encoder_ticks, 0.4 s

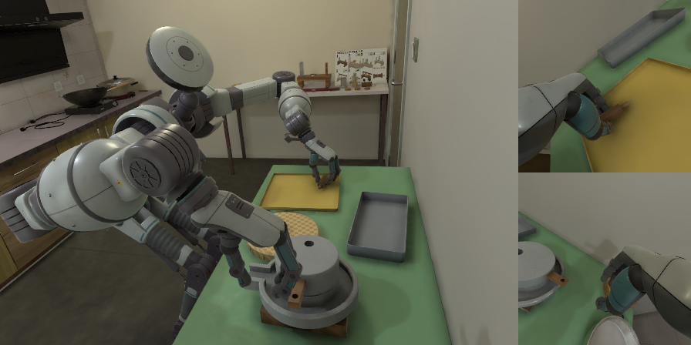R joints 1 93 56 82 95 -74 -7, 672 -741 277, 0 0 -100, 100 3 0, 37, tips 21 29 153, 30 87 154, 5 87 155. L joints 130 57 -103 131 50 -65 75, 650 124 24, -1 -6 -100, -98 20 0, 23, tips 22 -35 153, 30 -79 155, 6 -77 154. Torso joints 276. Camera 841 -1159 678, -31 85 -42, 95 29 -10
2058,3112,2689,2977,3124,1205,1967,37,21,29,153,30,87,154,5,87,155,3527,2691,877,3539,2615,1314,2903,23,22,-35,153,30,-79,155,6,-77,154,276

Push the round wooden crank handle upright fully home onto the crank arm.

2059,3112,2689,2976,3124,1205,1967,37,21,29,153,30,87,154,5,87,155,3529,2691,879,3539,2620,1312,2902,5,23,-53,149,30,-70,151,6,-73,153,276
